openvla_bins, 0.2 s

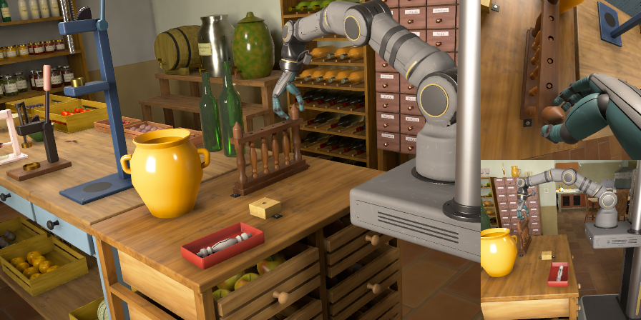R 151 -138 1513, 48 83 27, -88 47 12, 33, tips 13 16 105, 18 62 106, 3 62 105. Base. Camera 506, -10 -95 -30

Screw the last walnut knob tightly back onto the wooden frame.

128 129 128 120 46 102 104 128 128 128 128 128 128 128 128 128 128 128 128
